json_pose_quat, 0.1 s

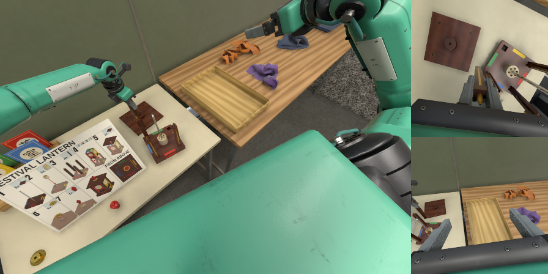R 470 -400 593, 85 0 -53, 14 -97 22, 110. L 736 16 235, 7 -16 -99, -89 -46 1, 20. Base. Camera 117 -35 795, 47 -25 -84, -46 -89 0
{"right": {"position": [0.470, -0.400, 0.593], "rotation": [0.061, 0.868, 0.115, 0.479], "gripper": 0.110}, "left": {"position": [0.736, 0.016, 0.235], "rotation": [0.048, 0.852, -0.517, 0.071], "gripper": 0.020}, "base": [0.000, 0.000, 0.000]}

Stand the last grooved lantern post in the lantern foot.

{"right": {"rotation": [0.062, 0.868, 0.116, 0.480]}, "left": {"position": [0.723, -0.032, 0.226], "rotation": [0.053, 0.811, -0.579, 0.067], "gripper": 0.000}}
